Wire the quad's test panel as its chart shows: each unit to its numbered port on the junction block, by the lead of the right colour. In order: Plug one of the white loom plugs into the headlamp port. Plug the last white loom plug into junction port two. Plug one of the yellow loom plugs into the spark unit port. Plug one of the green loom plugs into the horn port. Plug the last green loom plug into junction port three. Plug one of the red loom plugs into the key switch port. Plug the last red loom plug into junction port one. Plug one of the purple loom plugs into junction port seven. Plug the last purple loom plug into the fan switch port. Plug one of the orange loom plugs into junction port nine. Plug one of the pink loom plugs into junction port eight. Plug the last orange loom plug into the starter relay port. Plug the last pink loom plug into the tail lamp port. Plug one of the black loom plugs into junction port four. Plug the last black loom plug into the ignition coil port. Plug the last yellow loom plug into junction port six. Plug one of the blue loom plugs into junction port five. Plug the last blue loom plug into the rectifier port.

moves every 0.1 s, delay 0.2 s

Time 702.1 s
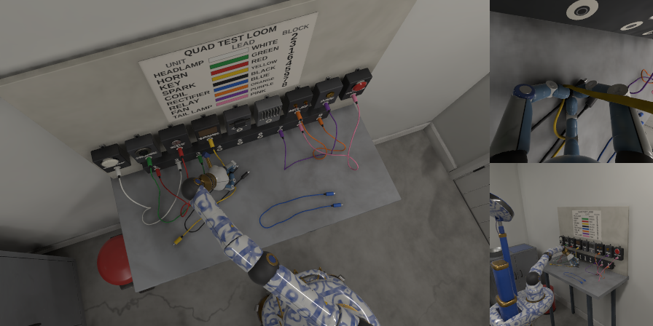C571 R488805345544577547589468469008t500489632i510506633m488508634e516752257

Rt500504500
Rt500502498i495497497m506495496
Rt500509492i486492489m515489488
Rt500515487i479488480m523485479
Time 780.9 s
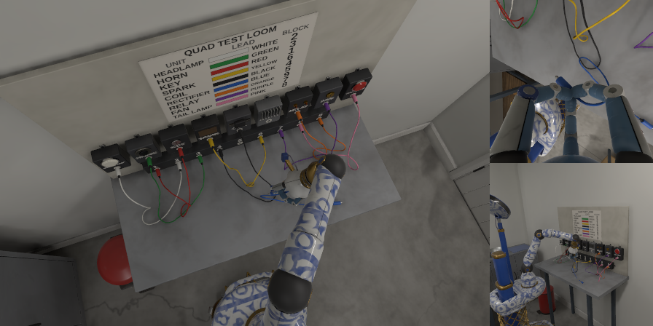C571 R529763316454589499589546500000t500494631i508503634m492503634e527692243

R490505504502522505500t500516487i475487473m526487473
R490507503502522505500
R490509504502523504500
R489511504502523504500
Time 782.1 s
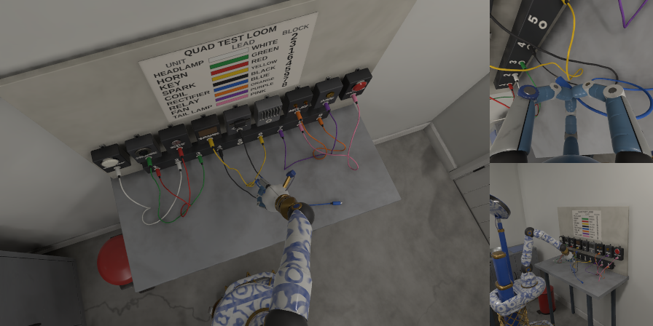C571 R515780324465575555540566436000t500494631i508503634m492503634e522685224

R485518527503515500500
R483513541502508500500
R483509547
R483506546
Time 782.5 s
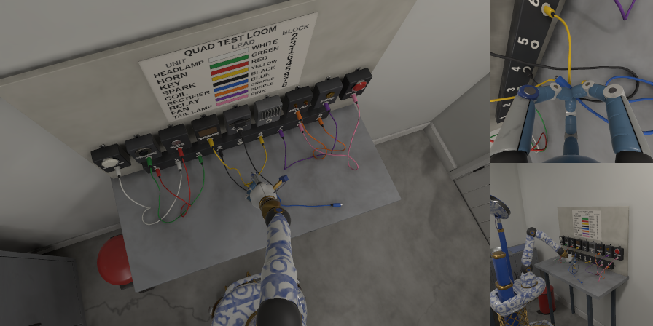C571 R509788335477572565523569431000t500494631i508503634m492503634e519688234

R485504542
R487504536
R491502524
R495499512
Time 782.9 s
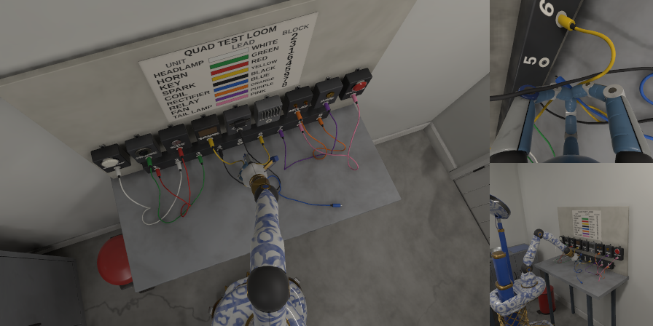C571 R503791352478572566522569431000t500494631i508503634m492503634e515695248

R499498504
hold
hold
hold
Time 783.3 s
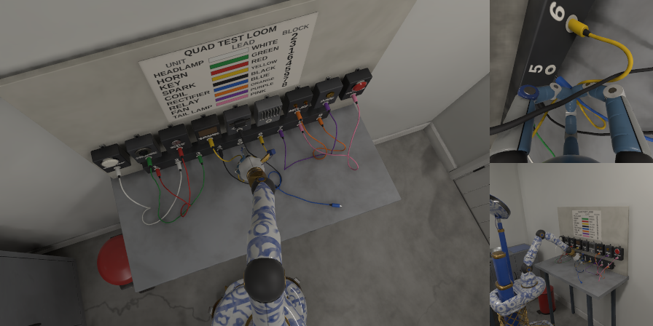C571 R502791355478572566522570432000t500494631i508503634m492504634e514696250

R498499505499500499500
R497498508497501498500
R497498508497501498500
R498498507497501499500
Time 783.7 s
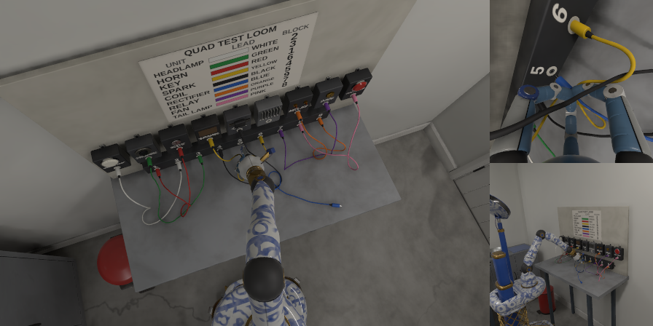C571 R501791357479573565523568430000t500494631i508503634m492504634e512697251

R499500506498501499500
R498501505
R497501504
R498501504
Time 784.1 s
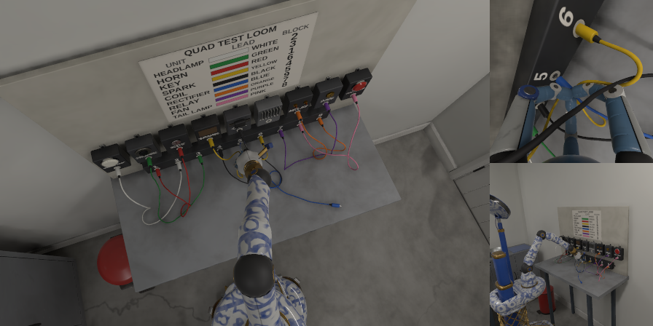C571 R500791360481575563523566428000t500494631i508504634m492504634e508698252

R498501504
R499500503
R499499503
hold
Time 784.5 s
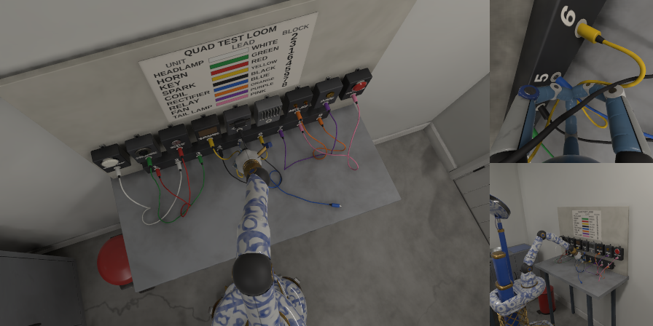C571 R500791360481575563523566428000t500495631i508504634m492504634e507699253

hold
hold
R498500505
R497500508
R496500508i474486473
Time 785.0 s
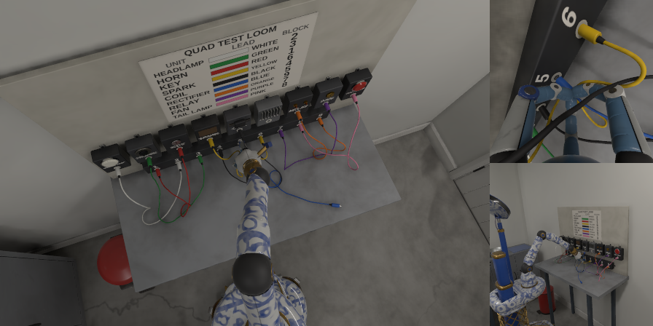C571 R500791361481575563523566428000t500495631i508504634m492504634e507699253

R497500508m526485473
R497500508t500514488
R497500508
R497501508
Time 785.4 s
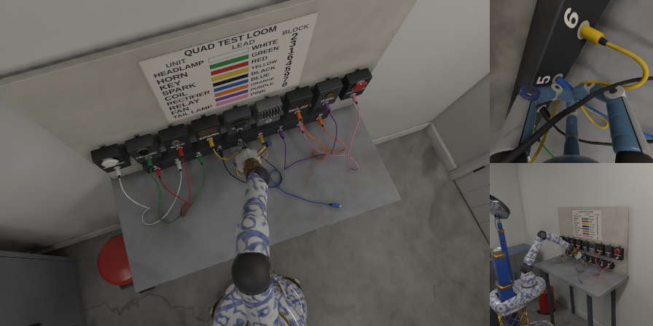C571 R499791362481575563523566428000t500496631i508505634m492505634e507700254

hold
hold
hold
R498501504
R499501501
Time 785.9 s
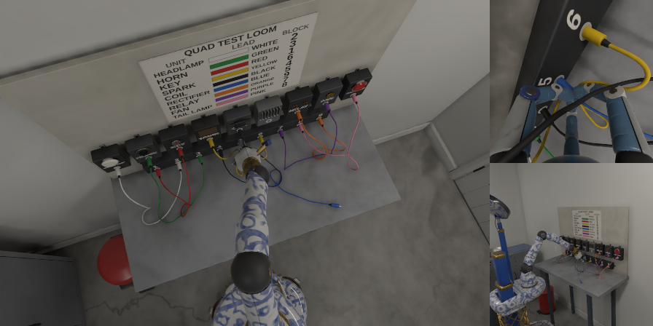C571 R499791362481575563523566428000t500496630i508505634m492506634e506700254

R499501500
hold
hold
hold
hold
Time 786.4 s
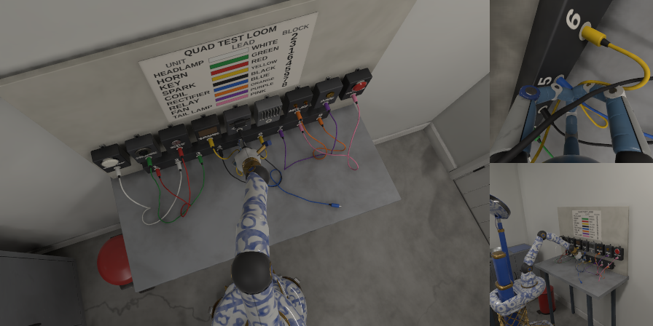C571 R499791362481575563523566429000t500496631i508505635m492505635e507700254

R499500501t500512489i477486476m523486476
Rt500501496i489493487m511493487
R500500500t500489501i504502496m496502496
R500499499t500484503i510506498m490506498
R501498496t500484504i511508500m489508500
R502496494t500488503i511507502m492505502
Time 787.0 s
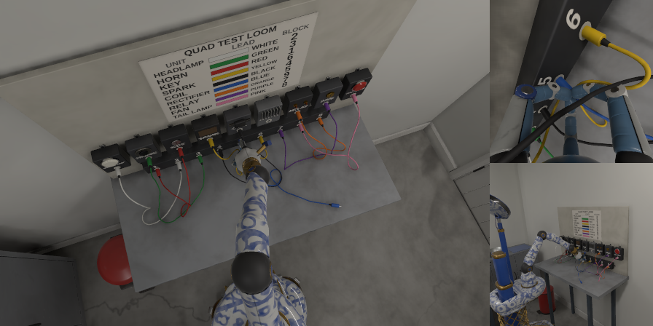C571 R499791362481575563523566429009t500486631i511506631m489506631e507700254

R503492491t500497500i507505501m497502501
R504488489t500502499i505503501
R504485489
R504486491i501500501
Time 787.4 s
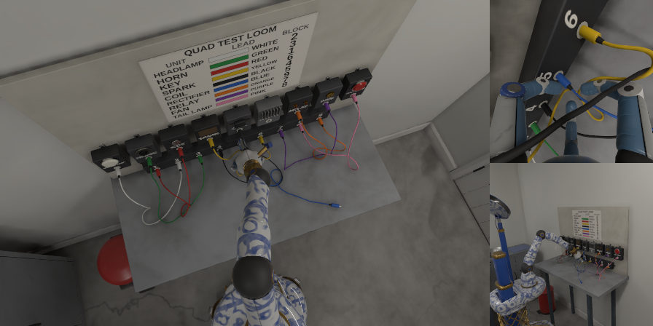C571 R500787358481575563523566429030t500477633i521513632m482511632e508697250

R502490494i499499500
R501495497i497498500
Ri496498499
Ri497498500
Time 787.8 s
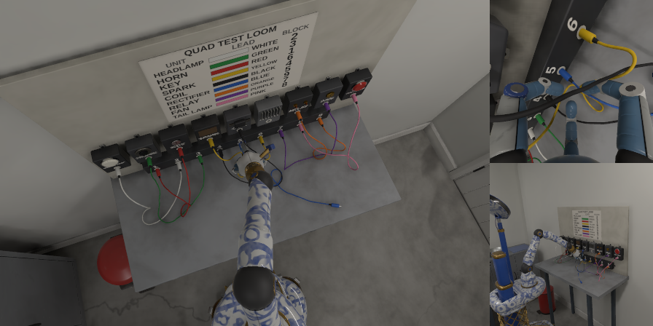C571 R501783355481575563523566429028t500479632i521512633m482511632e508694246

hold
hold
R504498488
R508496475
R512494465
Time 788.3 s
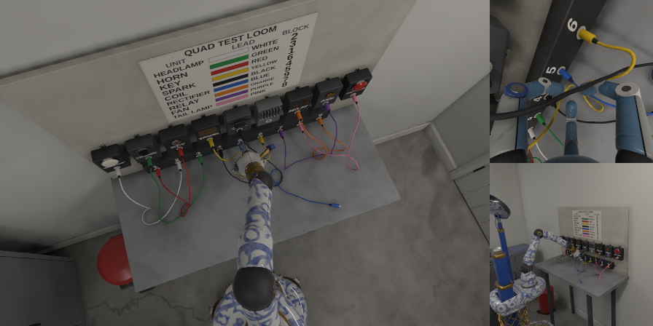C571 R502783354481575563523566428026t500479632i518511633m482511632e509693244

R513495461499500501500
R514496460498499502500
R516496461497498503500
R517497470494497507500
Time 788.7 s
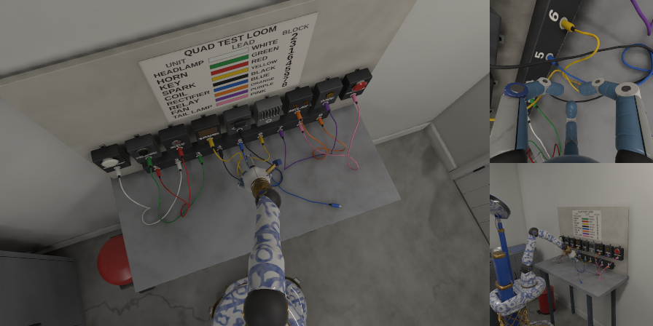C571 R508780337479575563523566428026t500479632i518511633m482511632e516687231

R516498479490495511500
R515498486488494512500
R515498488486493512500
R516498490485493510500
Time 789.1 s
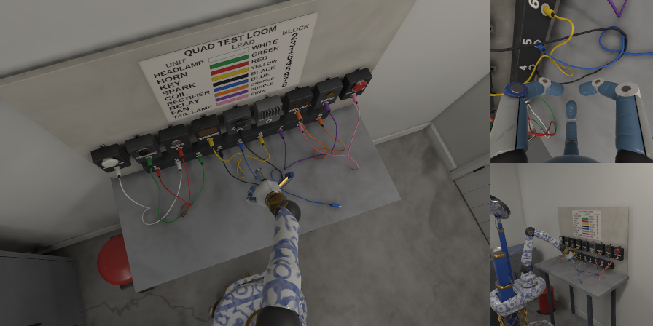C571 R514779326466578552519560422026t500479632i518511633m482511632e520686227

R516499490484494509500
R516499490483494507500
R516499491483494505500
R516500492482494503500
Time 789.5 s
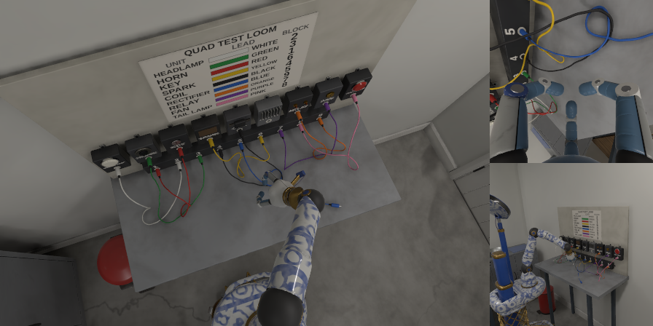C571 R521778321451582530520543412026t500479632i518511633m482511632e521689237

R515501492482494501500
R516502492482494498500
R516502493482495496500
R516503493483495494500
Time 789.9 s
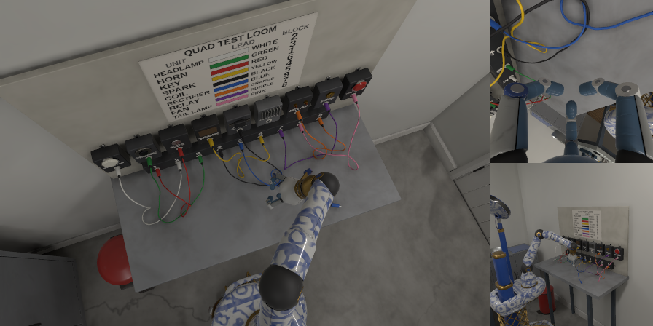C571 R527779317449586503527520406026t500479632i518511633m482511632e523695249

R516504493484495492500
R515504494485495490500
R515504494487495489500
R517503493488495487500
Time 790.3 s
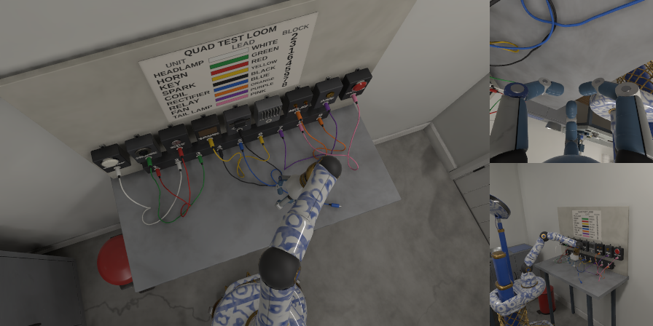C571 R535780313460589479534493406026t500479632i518511633m482511632e522701258

R518502494490496485500
R518500495492495484500
R519498496494495483500
R520496497495495482500
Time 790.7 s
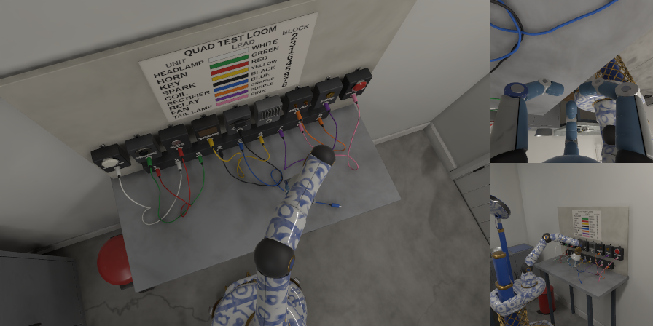C571 R543781310481591463537472411026t500479632i518511633m482511632e519705263

R520495499496495482500
R520497501498495482500
R520498503500495482500
R519501504501495482500
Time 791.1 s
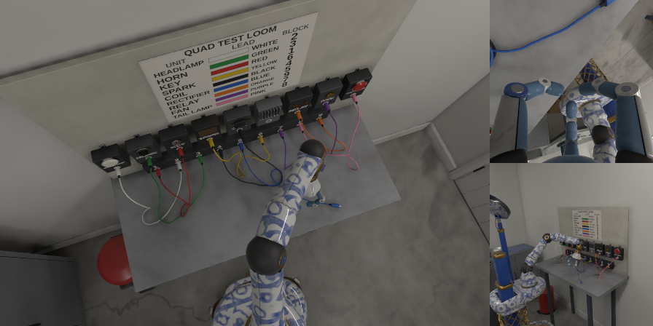C571 R553780309508590458533458416026t500479632i518511633m482511632e514707264

R519504504503495482500
R517507504505495482500
R517509505507495483500
R516512505508494484500
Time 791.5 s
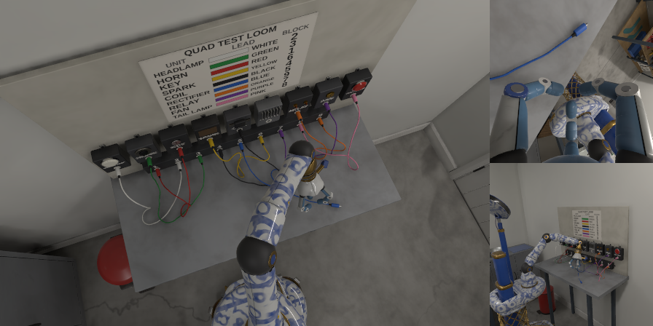C571 R562781311534586463527453416026t500479632i518511633m482511632e508707263

R516514505510494485500
R515515504512494486500
R514517504513494488500
R510523503511494491500
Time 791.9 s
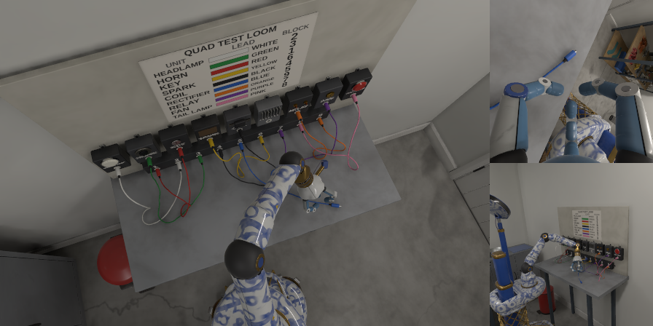C571 R570787314555581478524460412026t500479632i518511633m482511632e501707260

R507526502507496494500
R503520501504498497500
R500510500
hold
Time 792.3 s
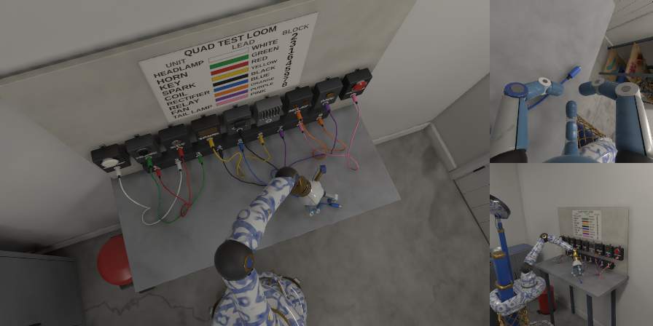C571 R574796315563577490525467409026t500479632i518511633m482511632e496709261

R500501500
hold
hold
R509502499
R518505498
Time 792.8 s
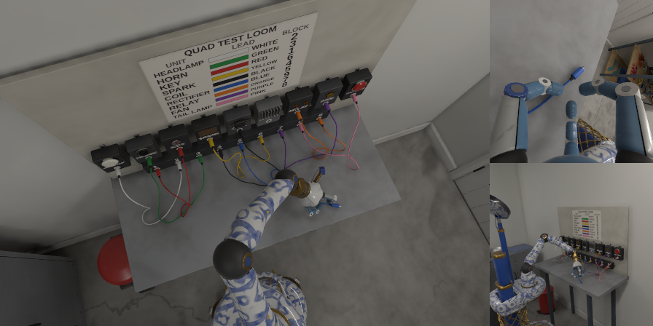C571 R574797315563577490525468409026t500479632i518511633m482511632e495710261

R520508498
R516510498501499500500
R510512499
R503512499
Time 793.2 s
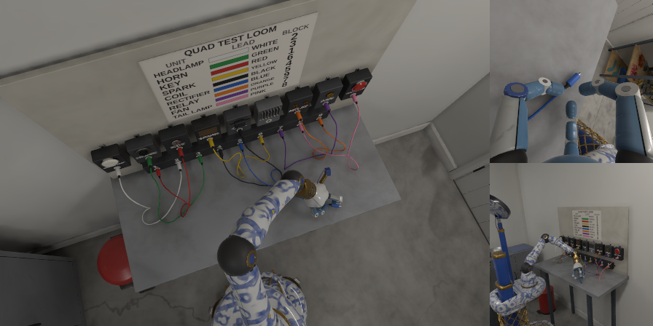C571 R580800315563577490525468409026t500479632i518511633m482511632e499711264

R500510500
R500508500
hold
Rt500499501
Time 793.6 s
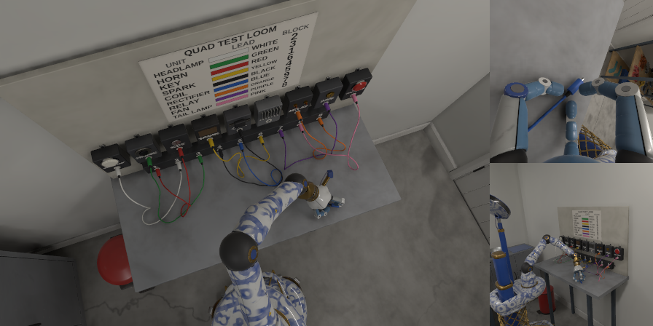C571 R582804315563577492526469409026t500480632i518511633m482511632e499713266

hold
hold
Rt500504501i495497500m503497501
R502503499
Rt500504500m504497500
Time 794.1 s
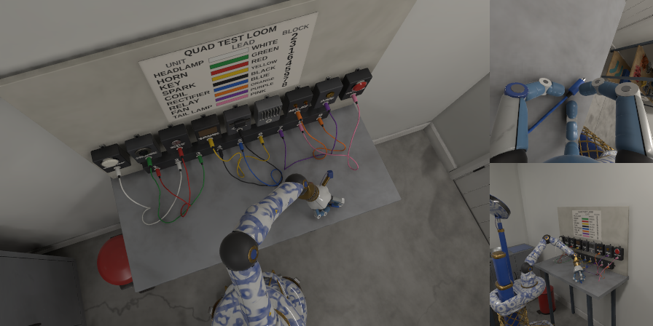C571 R582804315563577492526469408025t500480632i518510633m482511632e499713266

Rt500504500i495497500m504496500
Rt500504500i495497500m504497500
Rt500504500i495497500m504497500
Rt500504501i497499500m504497500
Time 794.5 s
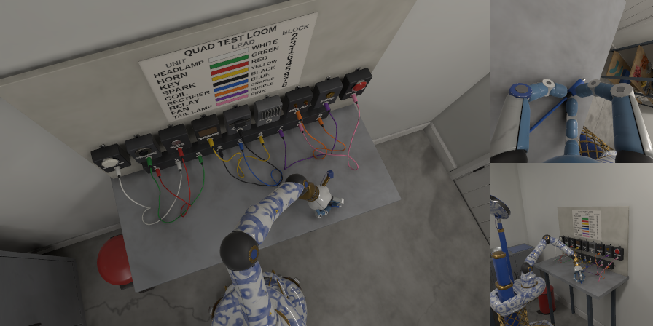C571 R582805315563577492526469409013t500485632i512507633m488508633e499713266

R500500500t500504501i499500500m504497500
R500494500t500505500m500499500
R500486500t500503497i494497496m505496496
R500478500t500503496i494497496m506496495
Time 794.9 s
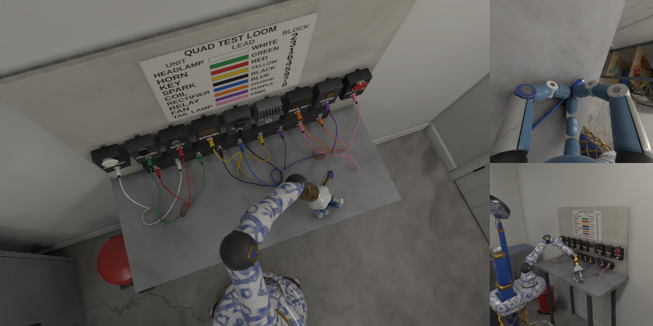C571 R582804314563577491526468409006t500490634i511506633m491506634e499713266

R500476500t500505496i493496496m509494494
R500483500i494496496
R500491500t500506496i495497497m508494494
Rt500506496i494497497
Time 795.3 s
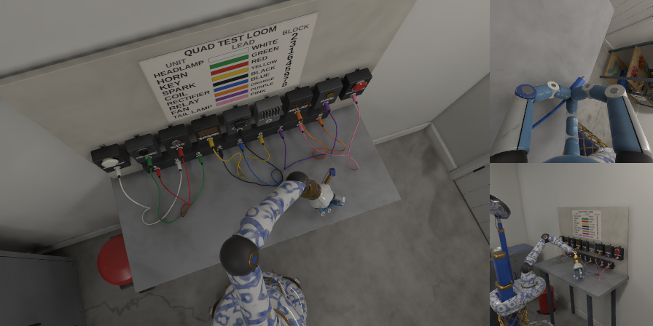C571 R582796314563577492526469409001t500491632i506503630m492505633e500709262

R500499500t500507496i493497496m509494493
hold
Rt500508494i492496494m511493491
R499498500t500509494i491495494
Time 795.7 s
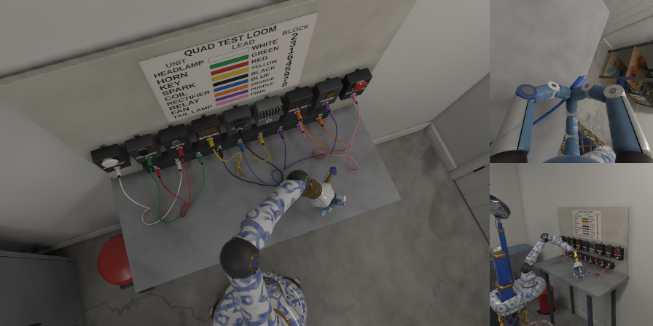C571 R582794314563577492526468409000t500491633i506503631m492505633e500708262

R495492503502495500500i490494493m512492490
R491485506505489501500
R488481507506486502500t500510492i489494491m514491488e505475472
R487479509507485502500
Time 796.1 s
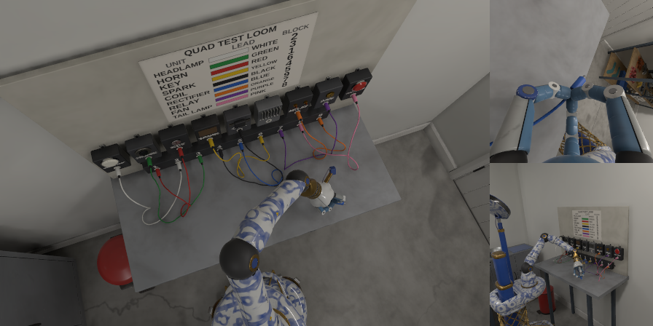C571 R581792316564577497531471410000t500491633i506503631m492505633e499705257

R486479510507484503500t500512491i488493490m515490487
R486480510507483503500i487493489m516490486
R487482510507484503500t500513490i486492488m516490485
R486484510507484503500m517489484
